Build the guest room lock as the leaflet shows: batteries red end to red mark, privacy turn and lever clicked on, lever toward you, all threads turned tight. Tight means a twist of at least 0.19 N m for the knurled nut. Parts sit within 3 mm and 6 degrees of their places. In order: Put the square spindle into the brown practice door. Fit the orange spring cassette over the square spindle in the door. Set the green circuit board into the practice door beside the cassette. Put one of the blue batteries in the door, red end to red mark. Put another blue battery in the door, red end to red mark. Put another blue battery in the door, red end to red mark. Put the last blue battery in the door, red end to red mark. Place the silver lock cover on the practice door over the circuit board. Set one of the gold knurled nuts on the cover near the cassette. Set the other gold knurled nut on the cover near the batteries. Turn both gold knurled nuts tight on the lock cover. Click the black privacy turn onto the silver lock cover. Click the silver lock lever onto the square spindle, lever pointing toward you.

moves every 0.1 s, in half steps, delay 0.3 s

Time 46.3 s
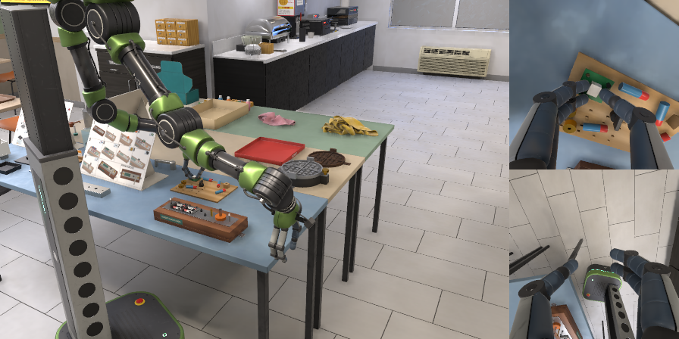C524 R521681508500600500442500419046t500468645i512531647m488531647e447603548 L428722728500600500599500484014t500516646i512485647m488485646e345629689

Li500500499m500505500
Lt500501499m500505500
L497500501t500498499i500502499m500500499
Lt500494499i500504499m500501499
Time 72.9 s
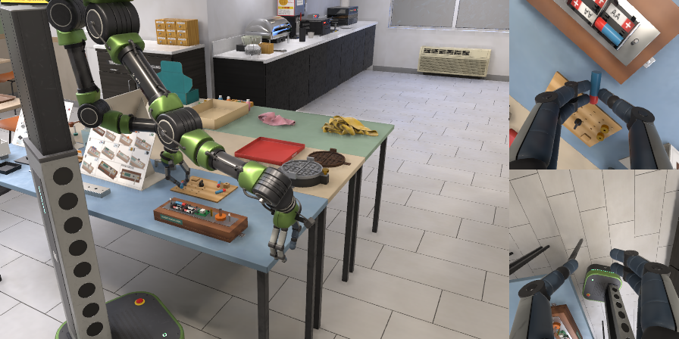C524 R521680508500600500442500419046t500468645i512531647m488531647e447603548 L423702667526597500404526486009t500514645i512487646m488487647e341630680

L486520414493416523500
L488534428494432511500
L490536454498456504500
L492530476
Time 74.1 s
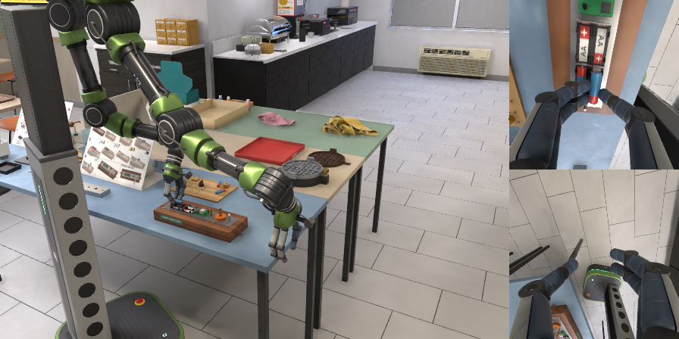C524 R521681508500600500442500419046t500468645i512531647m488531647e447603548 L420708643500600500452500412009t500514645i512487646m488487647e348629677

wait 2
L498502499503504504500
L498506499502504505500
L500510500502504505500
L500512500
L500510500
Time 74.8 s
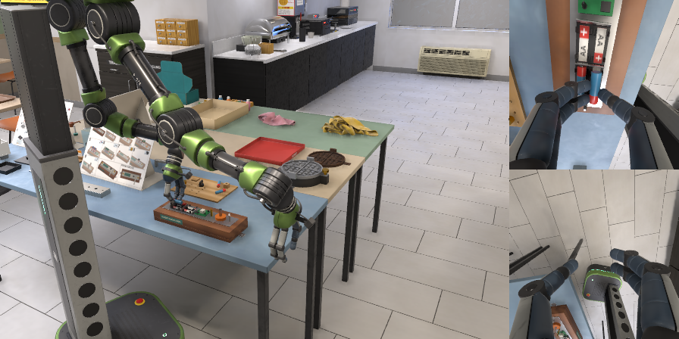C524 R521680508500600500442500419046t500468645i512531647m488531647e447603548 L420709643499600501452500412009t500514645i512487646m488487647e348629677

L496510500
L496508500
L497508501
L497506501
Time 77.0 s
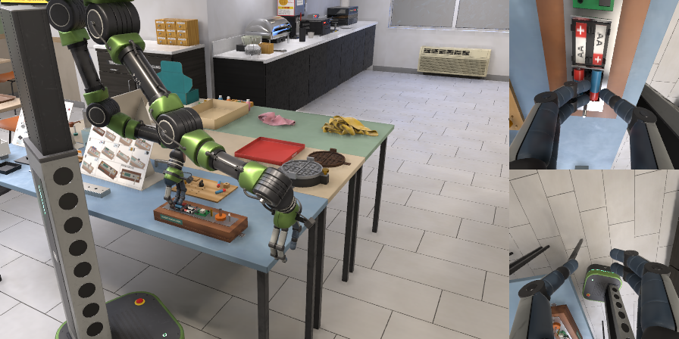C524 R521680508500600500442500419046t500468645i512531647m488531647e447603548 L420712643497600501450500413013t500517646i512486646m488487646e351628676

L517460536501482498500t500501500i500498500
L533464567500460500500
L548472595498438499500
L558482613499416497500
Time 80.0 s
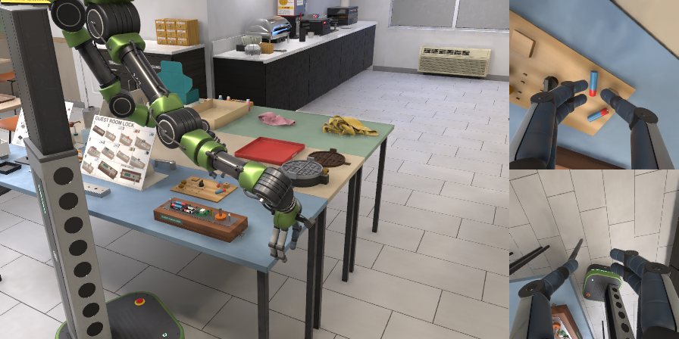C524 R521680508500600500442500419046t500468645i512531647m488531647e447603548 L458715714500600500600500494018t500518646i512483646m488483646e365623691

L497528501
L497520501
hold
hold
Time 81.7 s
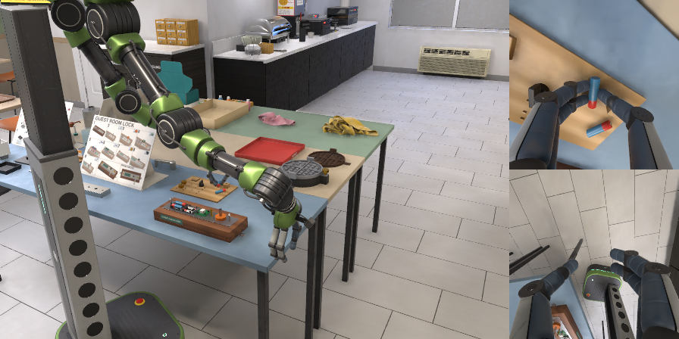C524 R521680508500600500442500419046t500468645i512531647m488531647e447603548 L458724714500600500600500494010t500513645i512486647m488486646e371621693

L496480498500502500500
L491464482500508500500
L484454460500518500500t500496499
L476448429500540500500t500498499i500502499
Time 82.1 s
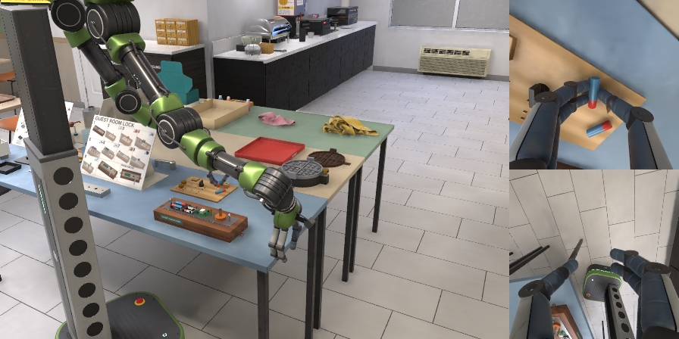C524 R521680508500600500442500419046t500468645i512531647m488531647e447603548 L458724714500600500600500494009t500513645i512486647m488486647e371621693

L467448402500562500500t500498499i500502500m500502499
L467458402498568499500t500499502i500501502m500502501
L478476434498548499500t500500502m500502501
Lt500500502i500502501m500502501
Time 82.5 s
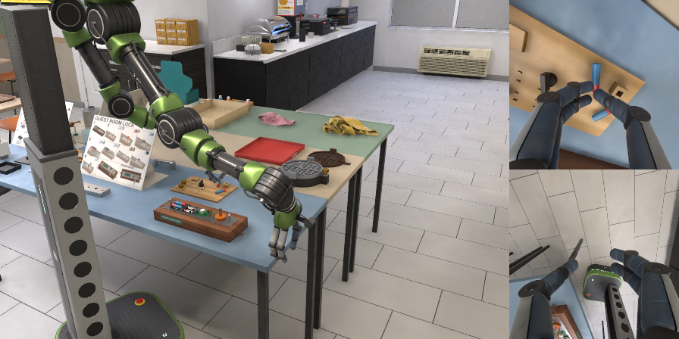C524 R521680508500600500442500419046t500468645i512531647m488531647e447603548 L456717708500600500599500484000t500507644i512491645m488490645e363624689

Lt500499501i500504501m500504501
Lt500499500i500501500m500501500
Lt500496498i500503498m500503498
Lt500493497i500505498m500505498
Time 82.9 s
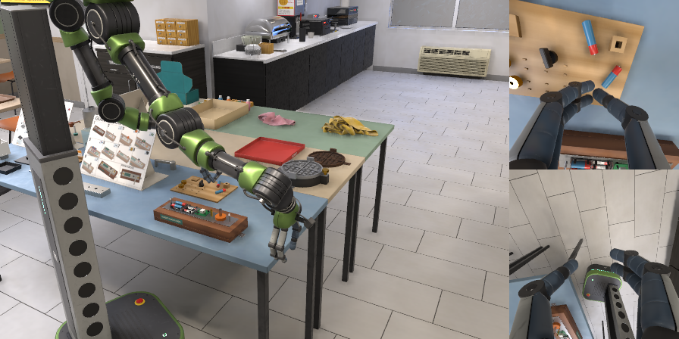C524 R521680507500600500442500419046t500468645i512531647m488531647e447603548 L452712696501600500590500456000t500507645i512492647m488492646e357627686

L498498504i500505498m500504498
L501496512500494500500t500501500i500499500m500499500
L504494527500486500500t500510501i500492500m500492501
L512490551500468500500t500514501i500488500m500488501
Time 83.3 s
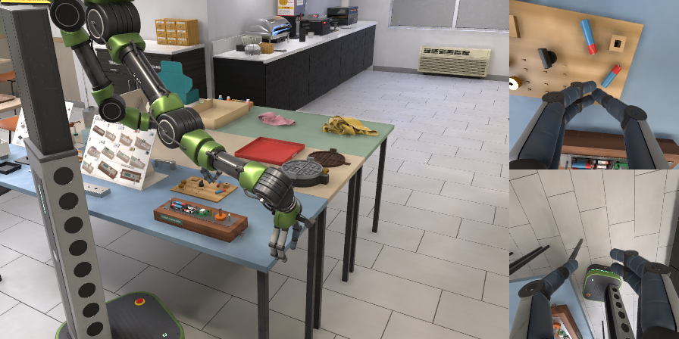C524 R521680508500600500442500419046t500468645i512531647m488531647e447603548 L453712696500600500589500455000t500504644i512495646m488495646e357626686

L517490572500452500500
L522496583500444500500
L520506580500450500500t500503500
L514512559500468500500
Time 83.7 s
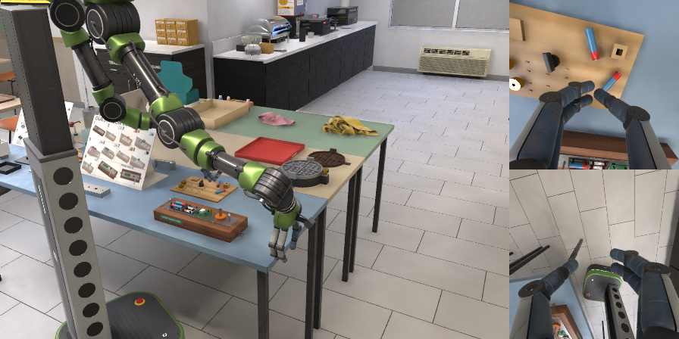C524 R521680508500600500442500419046t500468645i512531647m488531647e447603548 L453712699500600500592500462004t500511645i512490646m488489646e358626687

L508516533
L502512514503494499500
L497508505
hold
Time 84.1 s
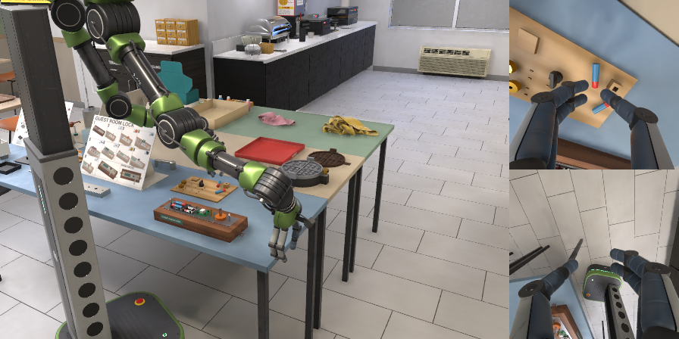C524 R521680508500600500442500419046t500468645i512531647m488531647e447603548 L457712712500600499599500490018t500518645i512483646m488483647e363624690

L497500501
hold
hold
hold
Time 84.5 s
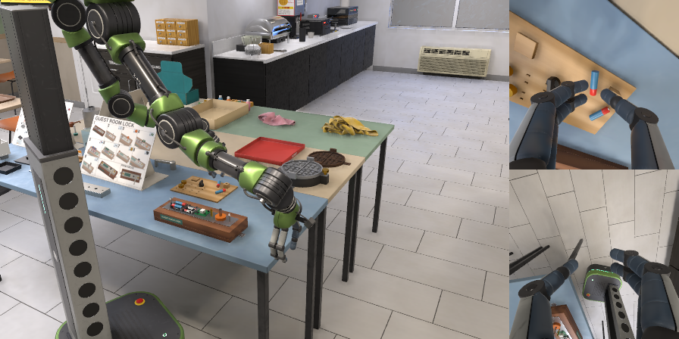C524 R521680508500600500442500419046t500468645i512531647m488531647e447603548 L458714714500600500600500492018t500518645i512483646m488483647e364624691

L498504499
L498512499
L497526496498502499500
L497536496
L498540499
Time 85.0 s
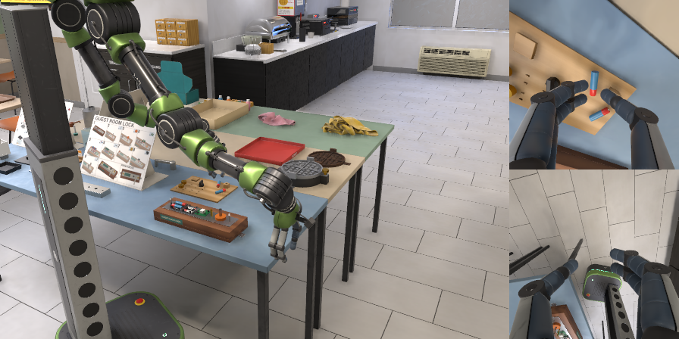C524 R521680508500600500442500419046t500468645i512531647m488531647e447603548 L458715714500600500600500492018t500518645i512483646m488483647e364624691

L497536501500500500500
L497526501
L496520500
hold
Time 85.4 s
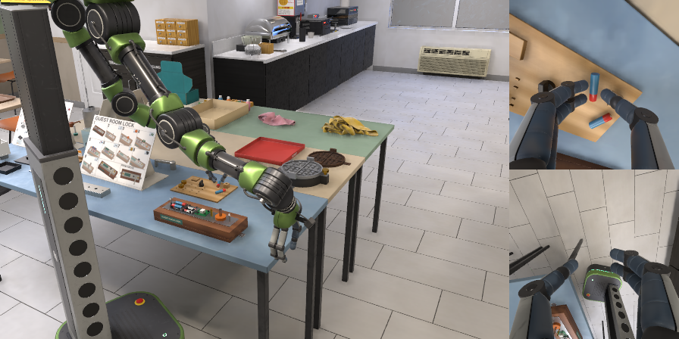C524 R521680508500600500442500419046t500468645i512531647m488531647e447603548 L458721714500600499600500491018t500518645i512483646m488483647e368622692

hold
hold
Lt500496500i500503500m500505500
Lt500495500i500504500
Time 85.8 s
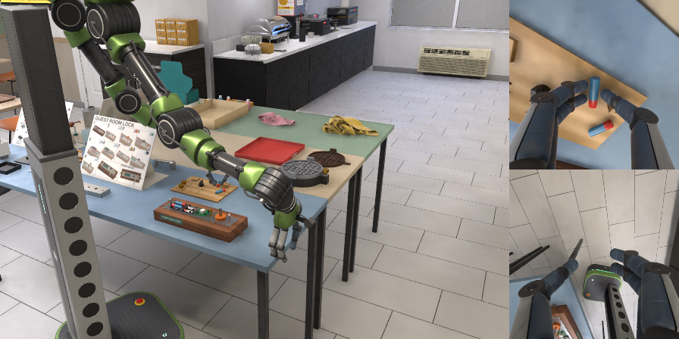C524 R521680508500600500442500419046t500468645i512531647m488531647e447603548 L458724714500600500600500491018t500518645i512483646m488483647e371621693

L498500499m500505500
Lt500495500i500504500m500506500
Lt500499499i500499500m500502499
Lt500496498i500502499m500504498
Lt500494497i500505498m500506497
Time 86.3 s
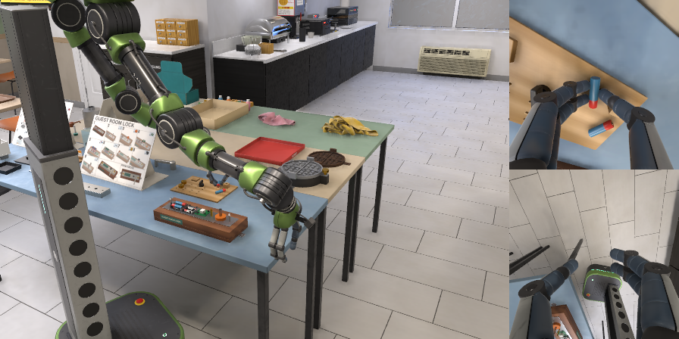C524 R521680508500600500442500419046t500468645i512531647m488531647e447603548 L458724714500600500600500491011t500515646i512486646m488486647e371621693

Lm500505498
hold
hold
L497490501i500504499m500505498
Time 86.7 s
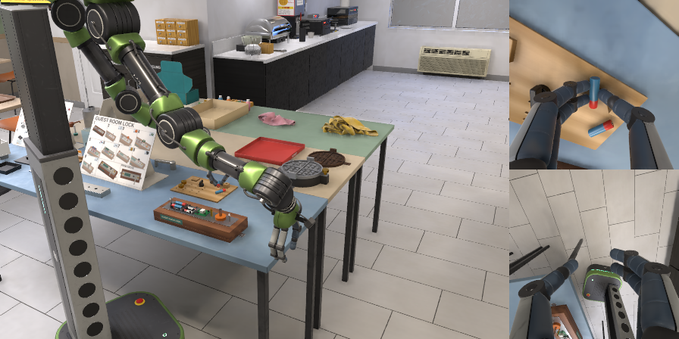C524 R521681508500600500442500419046t500468645i512531647m488531647e447603548 L458724714500600500600500491010t500514645i512486646m488487647e372620693

L496478498500502500500
L490464484500508500500
L484452460500518500500
L474448428500540500500
L467450402500562500500
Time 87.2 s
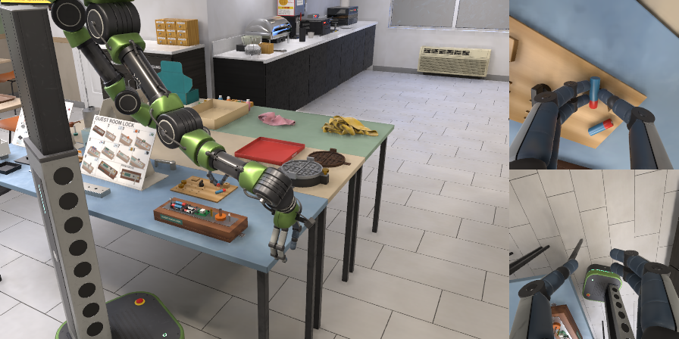C524 R521680508500600500442500419046t500468645i512531647m488531647e447603548 L458723714500600500600500491010t500514645i512487646m488487647e370621693

L460454381500586500500
L459460371500602500500
L459466371498612499500
L461470372497616501500
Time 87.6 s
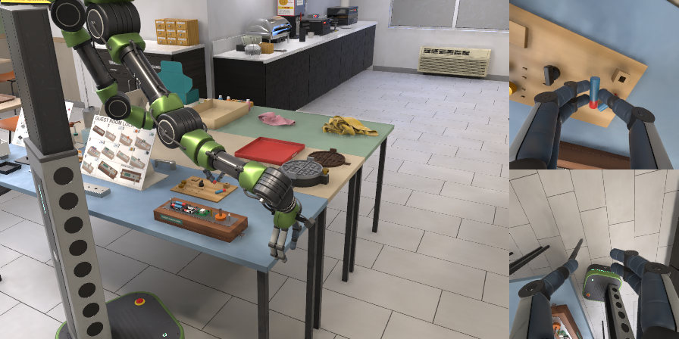C524 R521680508500600500442500419046t500468645i512531647m488531647e447603548 L455716706500600500597500477009t500514645i512487646m488487646e360625688

L461474374497616501500
L461476374497616501500
L459480371497616501500
L457482365497616501500
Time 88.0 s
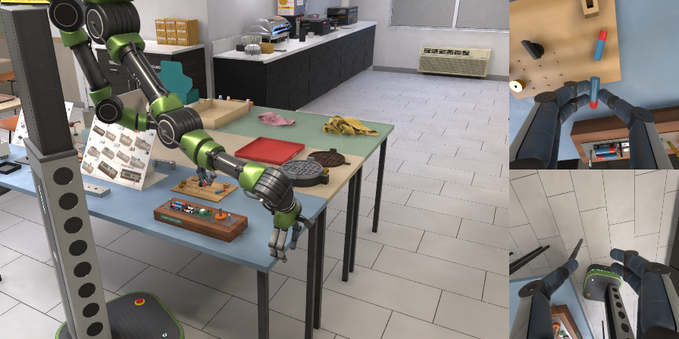C524 R521680508500600500442500419046t500468645i512531647m488531647e447603548 L448709682500600501562501421009t500514645i512487646m488488646e355627684

L455488364497608501500
L457494370497596501500
L462502386497572501500
L469510407499552502500
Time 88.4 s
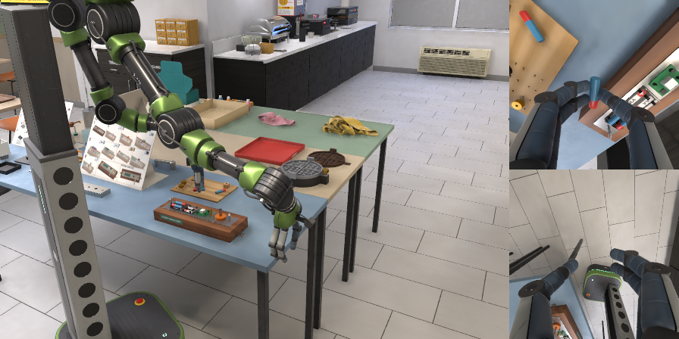C524 R521680508500600500442500419046t500468645i512531647m488531647e447603548 L441706660501600501498501400009t500514645i512487646m488488646e358626680

L480512438499528502500
L487514464
L493510483
L495508493
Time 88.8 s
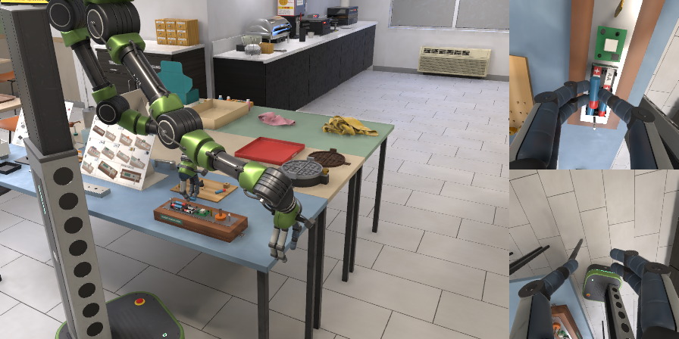C524 R521681507500600500442500419046t500468645i512531647m488531647e447604548 L435706640501600500453501412009t500514645i512487646m488488646e362625674

hold
hold
hold
hold
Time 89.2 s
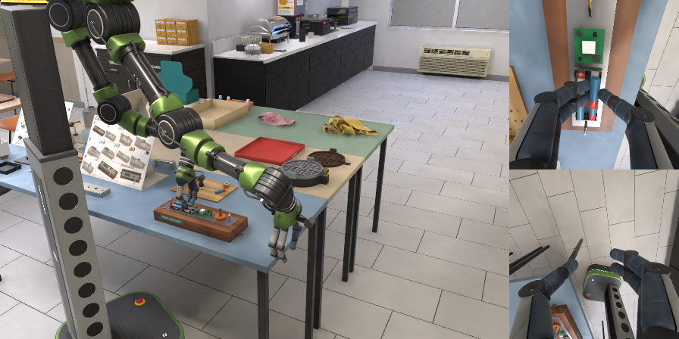C524 R521680508500600500442500419046t500468645i512531647m488531647e447604548 L434708635500600500448500415009t500514645i512487646m488488646e364624672

Li500505498
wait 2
L497500501
L499504502
L499508502
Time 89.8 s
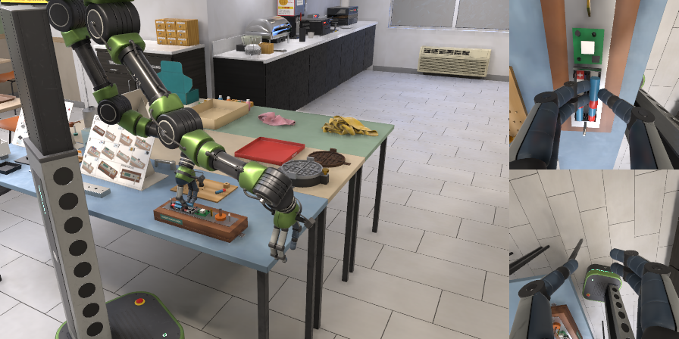C524 R521681508500600500442500419046t500468645i512531647m488531647e447604548 L434708635500600500448500415009t500514645i512487646m488488646e364624672

L499510502
L497510501
L497508501
L497508501
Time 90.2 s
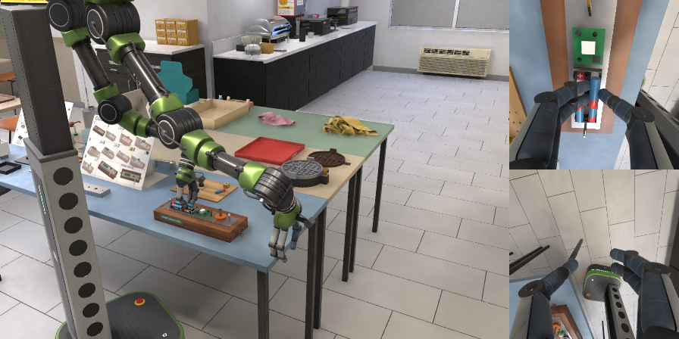C524 R521680508500600500442500419046t500468645i512531647m488531647e447604548 L434709635500600500448500415009t500514645i512487646m488488646e364624672

L497508501
L498508499
L498506499
L498506499
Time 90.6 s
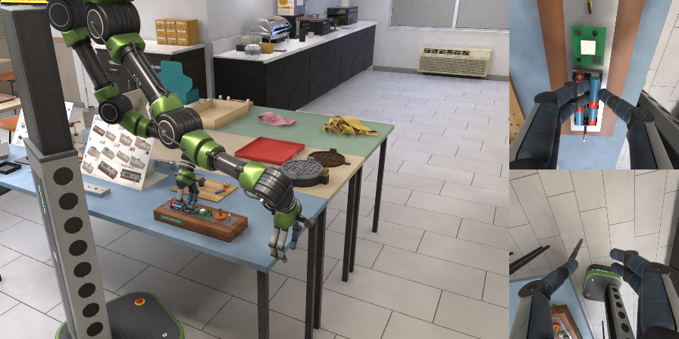C524 R521680508500600500442500419046t500468645i512531647m488531647e447604548 L434711635500600500448500415009t500514645i512487646m488488646e365624672

L497508501
L497498501
Lm500503499
hold
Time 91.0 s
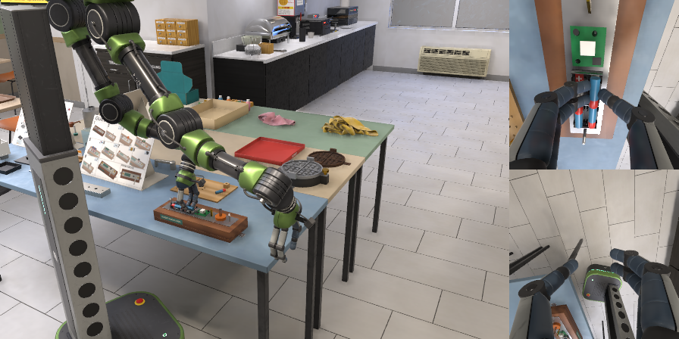C524 R521680508500600500442500419046t500468645i512531647m488531647e447604548 L434712635500600500448500415009t500514645i512487646m488488646e366623671

hold
hold
hold
R492498512t500502500i500498500m500498500 Lt500495498
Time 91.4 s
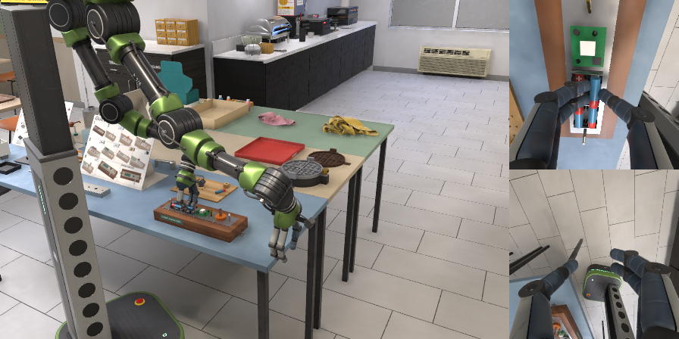C524 R521681508500600500442500419046t500468645i512531647m488531647e447604548 L434712635500600500448500415009t500514645i512487646m488488646e366623671

R490500524500498500500t500510500i500490500m500490500 L497498501t500498499i500502499m500501499
R481504549500494500500t500512500i500488500m500488500 L497490501t500501500i500499500m500499500
R474506572500492500500t500511500i500488500m500488500 L497478505t500502500i500498500m500498500
R463512602500488500500t500503499i500497499m500497499 L503460520t500501500m500499500
R457514626500484500500t500503500i500497500m500497500 L509448543500496500500t500501500m500498500
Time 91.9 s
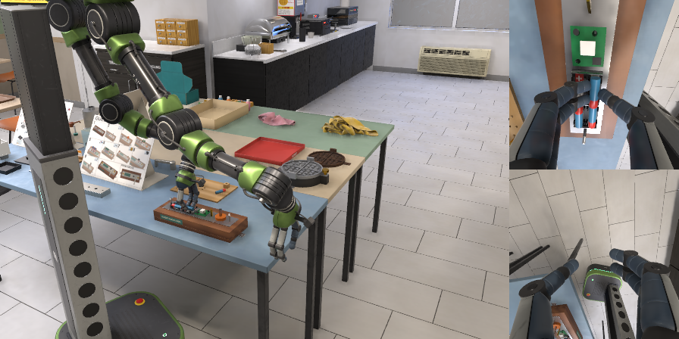C524 R521681508500600500442500419045t500469645i512530647m488531647e446605550 L434712635500600500448500415009t500514645i512487646m488488646e366623671

R452516642500478500500t500503499i500498499m500497499 L520440575500488500500t500501500
R450518650500476500500t500507498i500494499m500494499 L528438602500482500500
R449520651500474500500t500501500i500499500m500499500 L538438623500476500500i500499501
R448520653502472501500t500503499i500497499m500497499 L539440633500472500500
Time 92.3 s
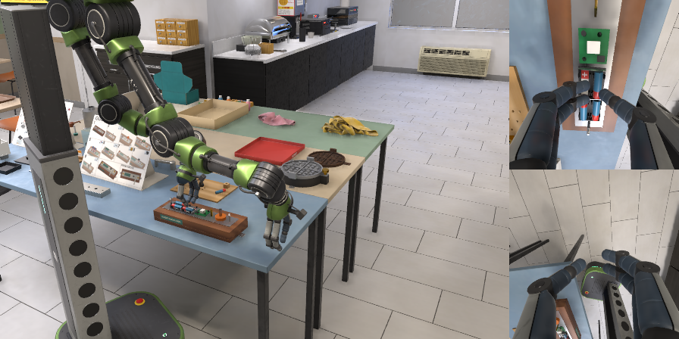C524 R517682521500600500446500416023t500479645i512519646m488520646e437616561 L435708637500600500448500415012t500515645i512486646m488486646e364624673

R448520653502470501500t500499501i500500501m500500501 L541442638500468500500
R447520650503468499500t500498501i500501501m500501501 L542442641502466501500
R447520650503466499500 L541444643502462501500
R447520650502466501500m500501500 L541446643502462501500
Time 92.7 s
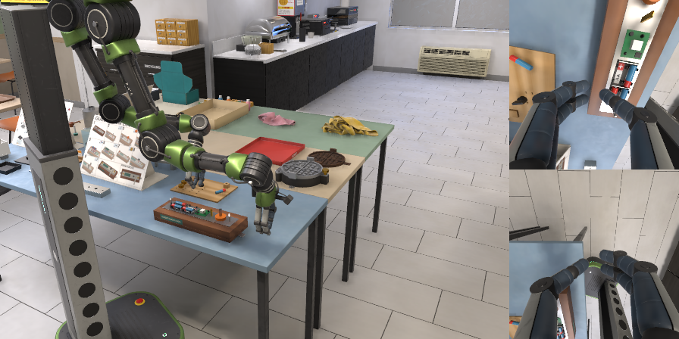C524 R507686550500600499461499408016t500483644i512516646m488516646e425625576 L441696657500600499460499409014t500516645i512485647m488485646e363625679

R448520653502466501500 L541448643502460501500
R448522653502466501500 L543448644503460499500
R448522653503464499500 L543450644503460499500
R449522651503464499500 L540450645501462498500
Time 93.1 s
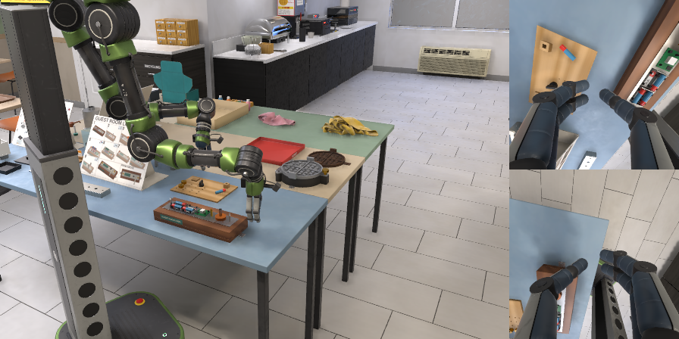C524 R499690576500600499480500402018t500482645i512517647m488517647e413628586 L448687681500600499480499402015t500516645i512484647m488485646e367623686

R449522651503464499500 L543450644501464498500
R449522651500464500500 L541450643500466500500
R448524653502466501500 L540452640502468501500
R449524651502466501500 L538456635502472501500
